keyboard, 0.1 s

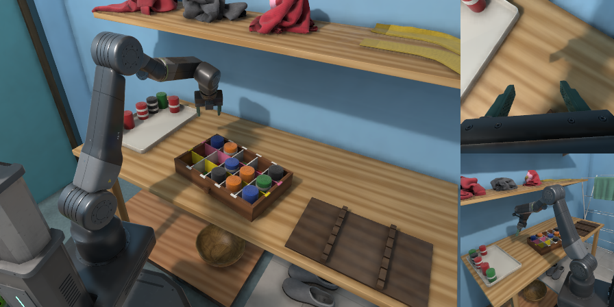R -86 636 1148, -4 91 41, 99 0 11, 74. Base. Camera 768, 0 60 80, 100 -1 0

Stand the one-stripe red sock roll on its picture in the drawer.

> a15 w19
